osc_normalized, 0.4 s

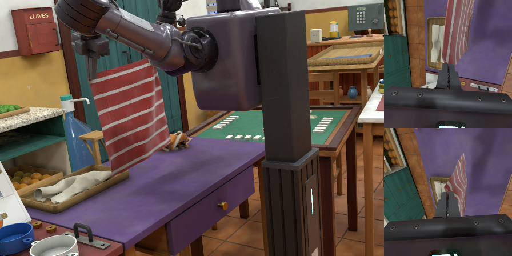R 399 -60 1201, 30 14 -94, -95 1 -31, 2. L 403 246 1202, 31 -14 -94, -95 2 -32, 1. Base. Camera -643 1170 1341, 58 -78 -24, -81 -58 -11

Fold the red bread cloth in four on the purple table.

[0.012, 0.000, -0.004, 0.000, 0.000, 0.000, 1.00, 0.010, 0.003, -0.002, -0.008, 0.000, -0.001, 1.00, -0.248, 0.000, -0.004]
